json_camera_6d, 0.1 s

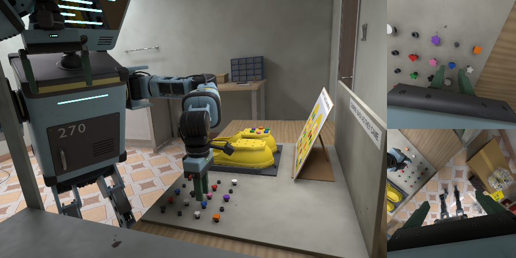R -312 -107 602, 10 96 27, -78 25 -58, 110. L 25 185 727, 10 96 27, -39 29 -88, 32. Base. Camera 440, -10 -96 -28
{"right": {"position": [-0.312, -0.107, 0.602], "rotation": [0.621, 0.155, -0.768, -0.778, 0.246, -0.579], "gripper": 0.110}, "left": {"position": [0.025, 0.185, 0.727], "rotation": [0.916, 0.020, -0.400, -0.388, 0.287, -0.876], "gripper": 0.032}, "base": [0.000, 0.000, 0.000]}

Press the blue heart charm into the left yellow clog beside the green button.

{"right": {"position": [-0.312, -0.107, 0.602], "rotation": [0.621, 0.155, -0.768, -0.778, 0.246, -0.579], "gripper": 0.110}, "left": {"position": [0.026, 0.190, 0.728], "rotation": [0.916, 0.019, -0.401, -0.389, 0.283, -0.877], "gripper": 0.032}, "base": [0.000, 0.000, 0.000]}
